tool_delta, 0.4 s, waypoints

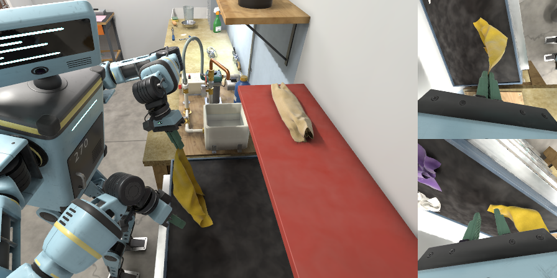R -90 643 358, 51 86 8, -66 33 68, 30. L -98 558 589, 39 90 -20, -80 44 41, 2. Base. Camera 746, 0 67 74, 100 0 0

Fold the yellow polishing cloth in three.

R501516501508481522500 L505448477487505510498 B500500500
